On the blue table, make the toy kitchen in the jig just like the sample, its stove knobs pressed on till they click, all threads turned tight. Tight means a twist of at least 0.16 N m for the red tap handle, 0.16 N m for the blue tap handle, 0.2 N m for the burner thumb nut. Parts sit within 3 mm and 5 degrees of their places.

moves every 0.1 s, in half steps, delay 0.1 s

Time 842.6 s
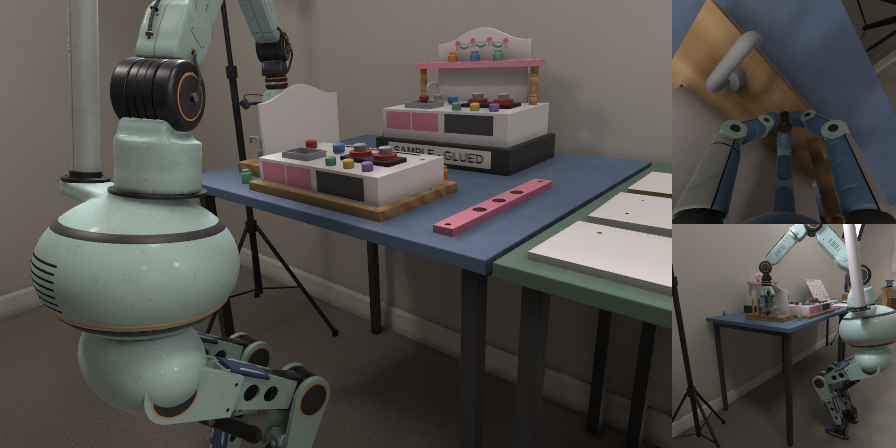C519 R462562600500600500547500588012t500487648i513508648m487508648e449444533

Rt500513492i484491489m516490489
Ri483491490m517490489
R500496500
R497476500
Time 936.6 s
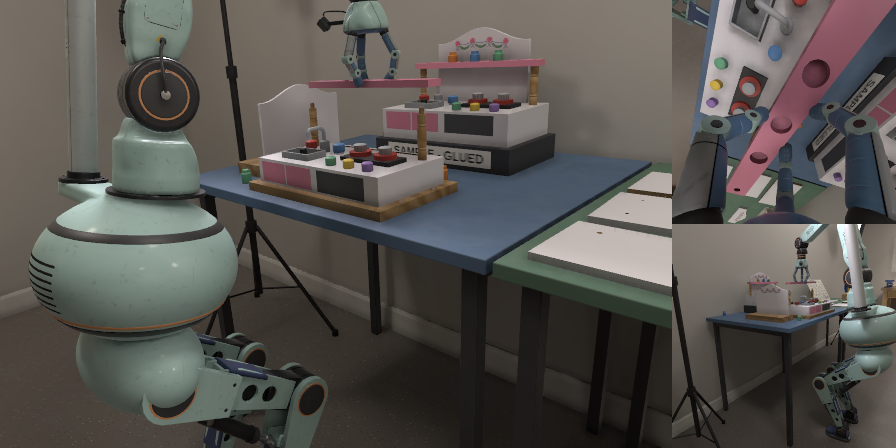C519 R518518531501600499574500567054t500472647i533521647m468521647e446424492

R497514506
R500510500
R499506499
hold
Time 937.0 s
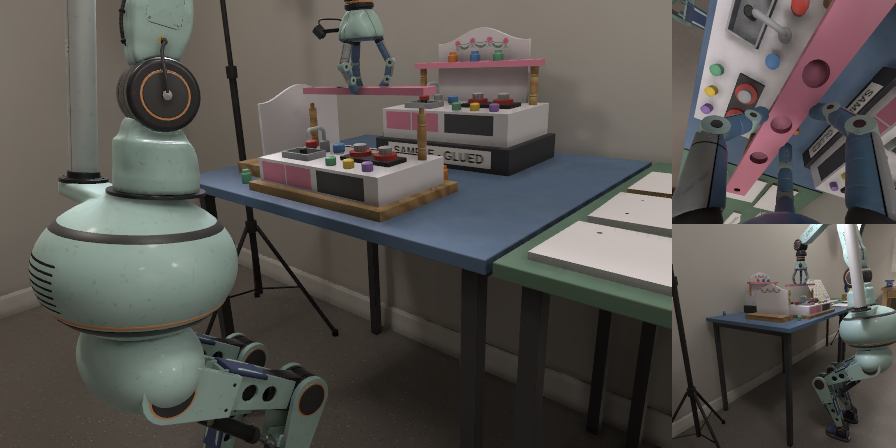C519 R516522533500600500573500569054t500472647i533521647m468521647e446425493

R500502500
hold
hold
hold
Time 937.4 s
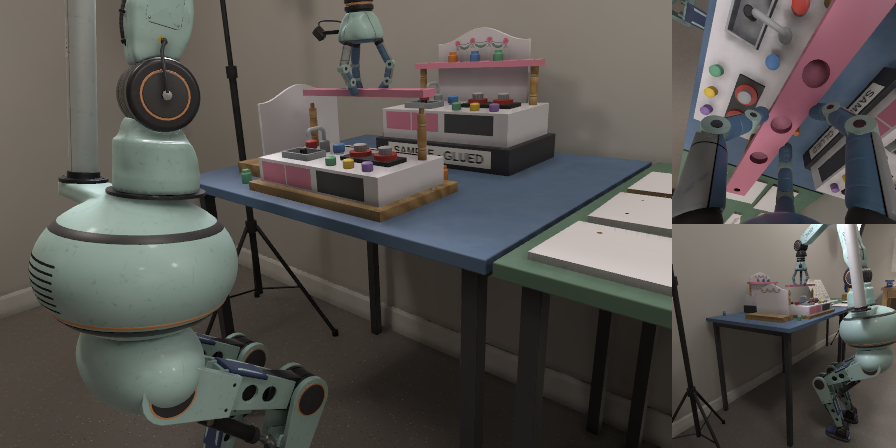C519 R516522533500600500573500569054t500472647i533521647m468521647e446425493

R500502500
R499506499
R496508498
R496508498501498501500
R496510498
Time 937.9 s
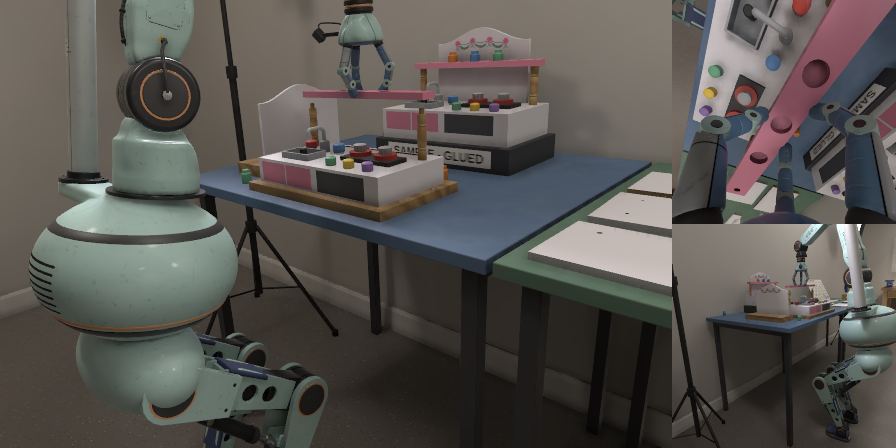C519 R515524533500600500573500569054t500472647i533521647m468521647e446425493

R497512497
R499510499
R500506500
hold
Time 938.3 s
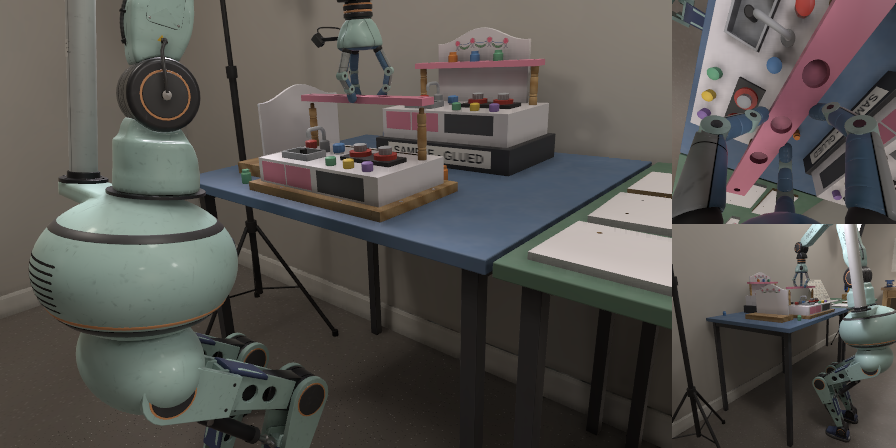C519 R515526532500600500572500569054t500472647i533521647m468521647e447425493

R500502500
R500502500
R500502500
R500504500
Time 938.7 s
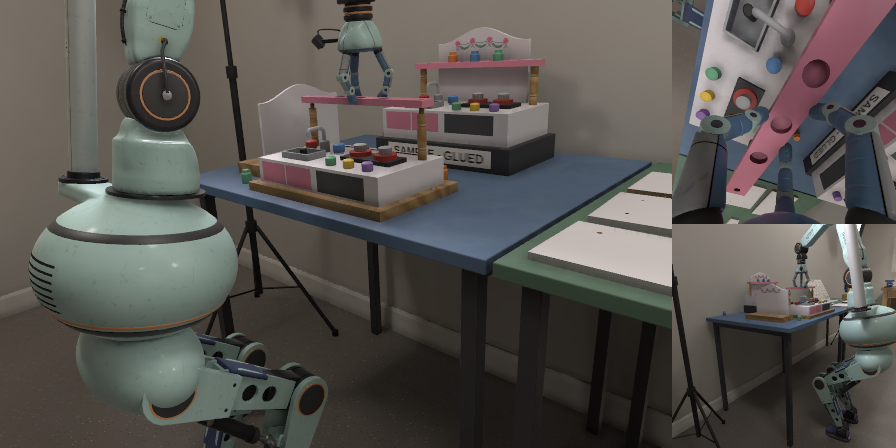C519 R515527532500600500572500569054t500472647i533521647m468521647e447425493

R500504500
R500502500
R500504500
R500508500
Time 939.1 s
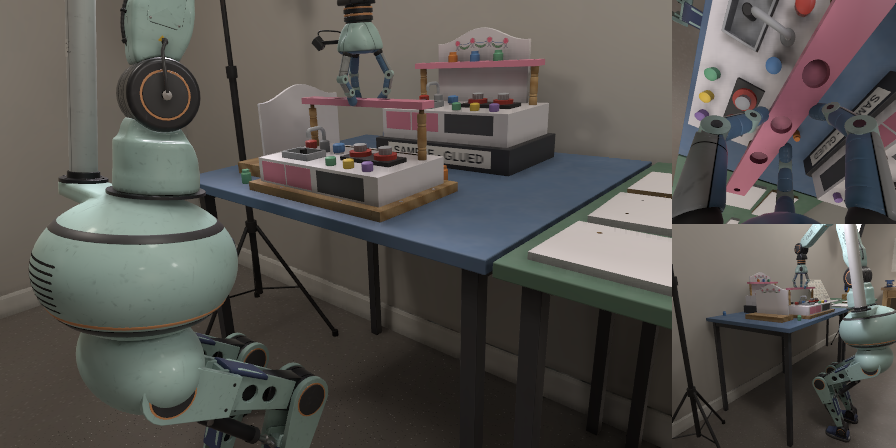C519 R515527532500600500572500569054t500472647i533521647m468521647e448425493

R500510500
R500510500
R500508500
R500504500
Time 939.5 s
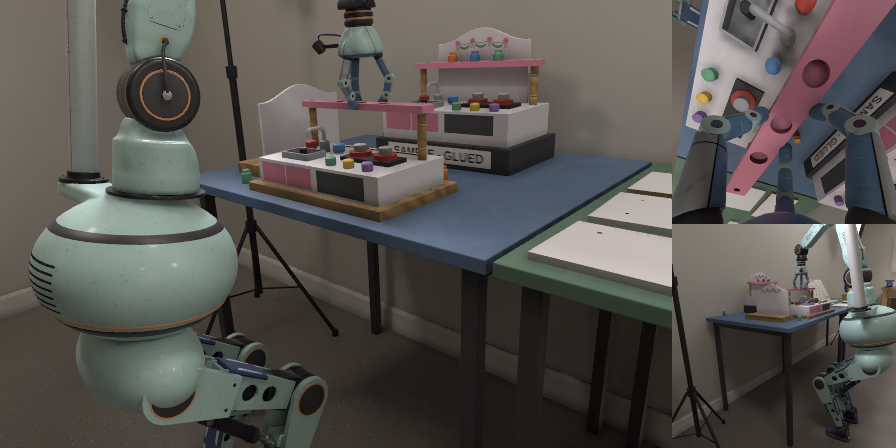C519 R515530532500600500572500569054t500472647i533521647m468521647e448425494

R500502500
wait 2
Rt500501500i500498500m500498500
Rt500501500i500499500m500499500
R500492500t500499500i501501500m499501500
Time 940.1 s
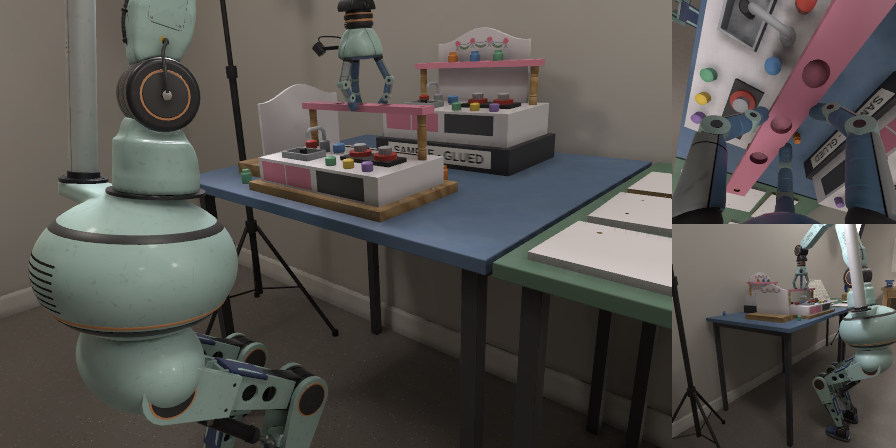C519 R515530532500600500572500569054t500472647i533521647m468521647e449426494

R500482500t500498499i503502500m497502500
R499476499t500492499i506503500m494503500
R499474499t500482500i511504500m489504500
R500484500t500485500i506501500m494501500
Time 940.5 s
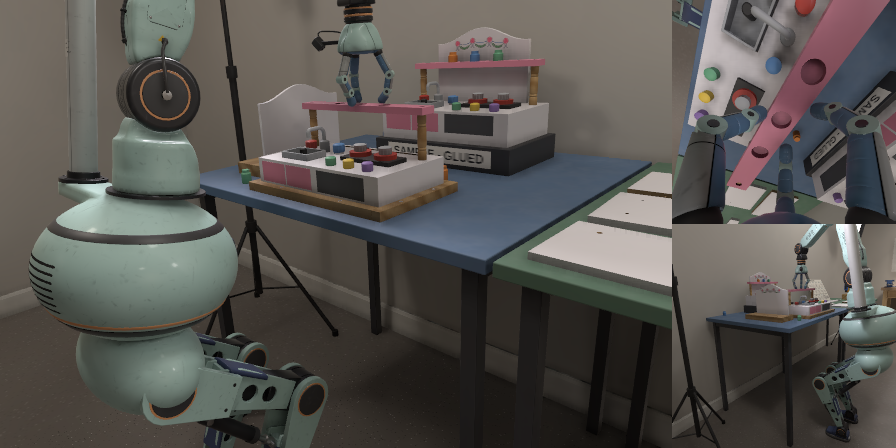C519 R515527532500600500572500569061t500468647i535523647m465523647e447425493

Ri502499500m498499500
Rt500498499m501498499
hold
R503498500t500506500i495497500m505497500
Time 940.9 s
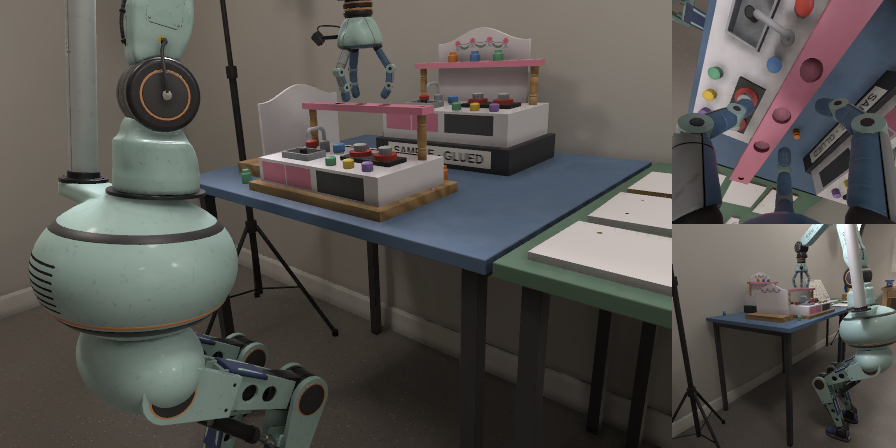C519 R515525532500600500572500569078t500453647i541524647m459524647e447425493

R521492500500504500500t500512500i489494499m510494500
R544486498500510500500t500512500i489494499m510494500
R574480498500516500500t500512500i489494500m511494500
R596482499500520500500t500508500i493496500
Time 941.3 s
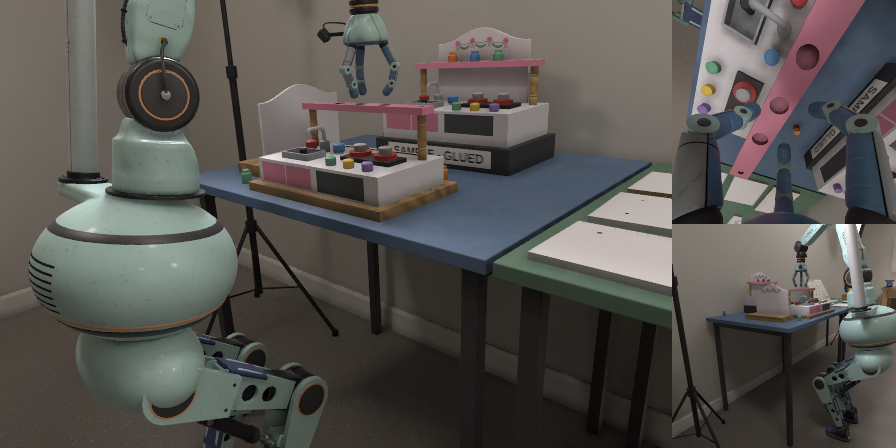C519 R520523532500600500574500567058t500464646i533519647m467519647e449426494

R606500498499522499500t500504499i494497498m506497498
R611524497499524499500t500504500i496498500m504498500
R587562497499520499500t500504499i495497498m505497498
R560596497500518497500t500509497i489493496m511493496
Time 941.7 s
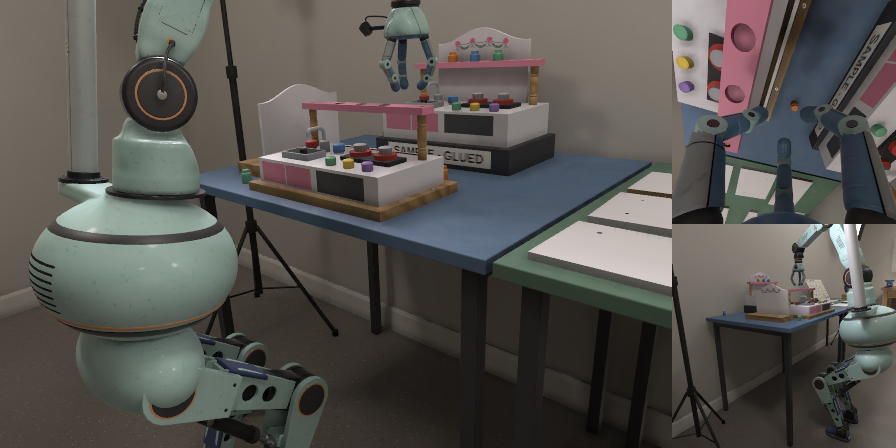C519 R542523531499600500584501554041t500471646i525515646m475515646e466433499

R543610499500516497500t500501500i498499500m502499500
R537614499501516499500t500505499i494496498m506496498
R531604499501514499500t500499501i501501501m499501501
R524586500500512497500t500497501i504502502m496502502
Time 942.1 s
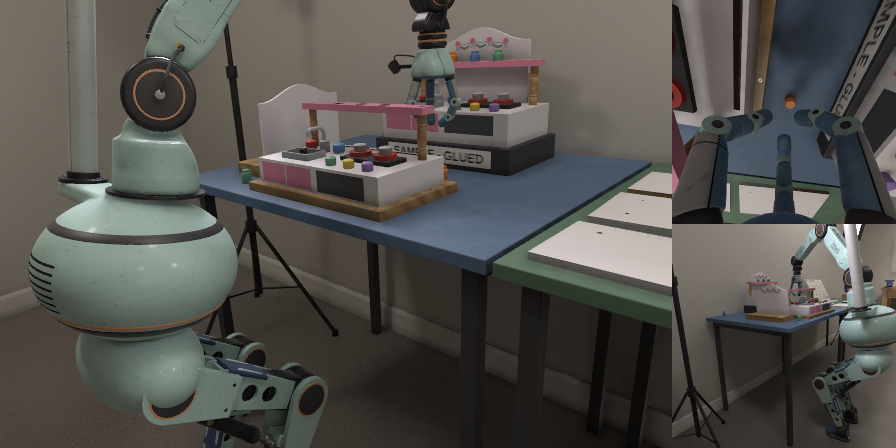C519 R553546531499600500591501542028t500477645i519511644m481511644e480444504

R517564501500508497500t500496502
R511546501501506499500
R504526499
R501512499
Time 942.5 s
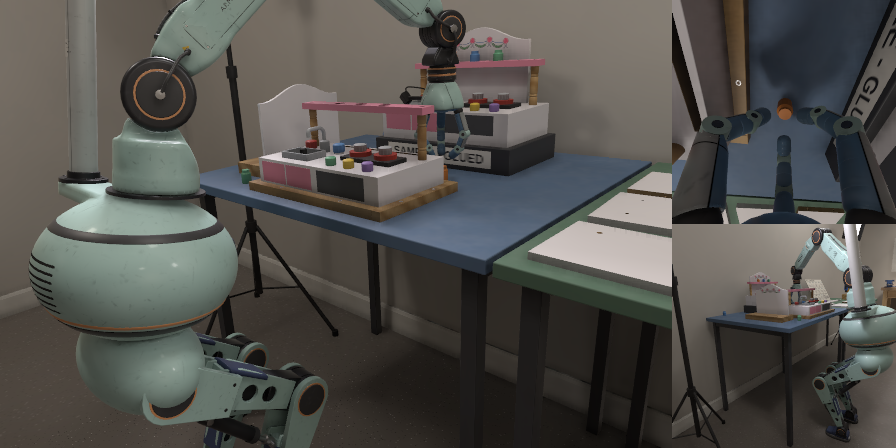C519 R557560531500600500593500536035t500474647i522513646m478513646e488451506

R500506500
R500504500
hold
hold
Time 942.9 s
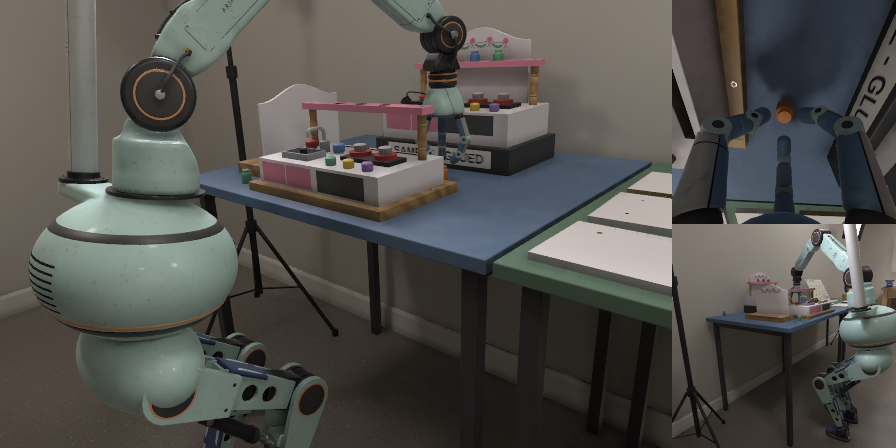C519 R557562531500600500593500536035t500474647i522513646m478513646e488452506

hold
R499518501
R499536501497500500500
R501538501
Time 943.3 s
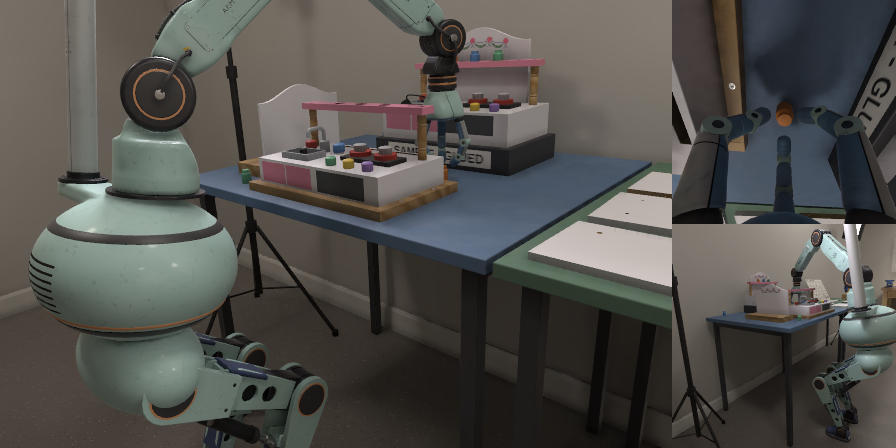C519 R557565531500600500593500536035t500474647i522513646m478513646e489452506

R501528501
R500516500
hold
hold
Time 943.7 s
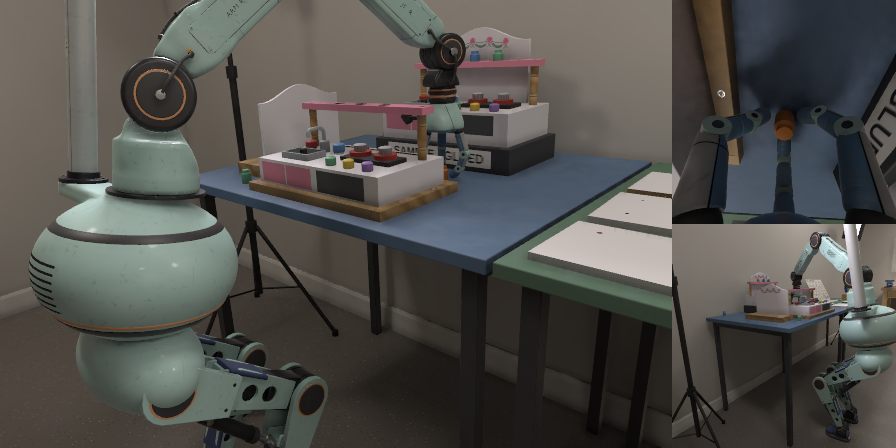C519 R557570531500600499593500536035t500474647i522513646m478513646e491456508

hold
Rt500505500i496498500m504498500
hold
Rt500506500i496498500m504498500
Rt500505500i496498500m504498500
Rt500505500i496498500m504498500
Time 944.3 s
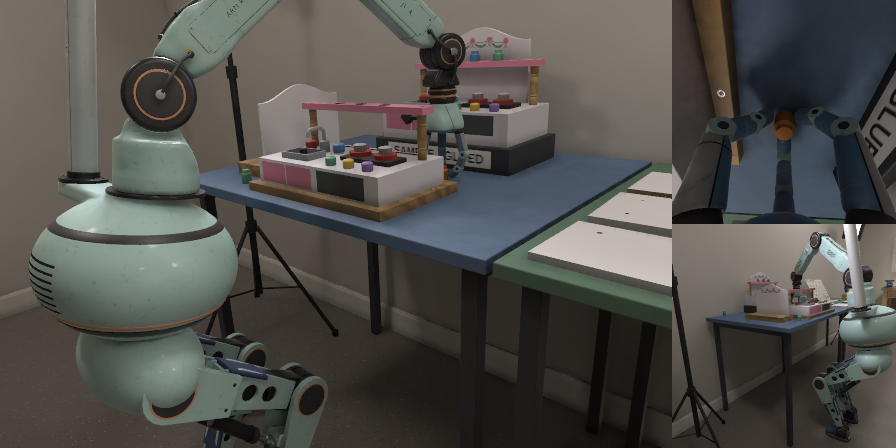C519 R557570531500600499593500536027t500479647i519511646m481511646e491456508

Rt500505500i496498500m504498500
Rt500501500i498499500m502499500
Rt500505497i494496497m506496497
Rt500510495i488493493m512493493
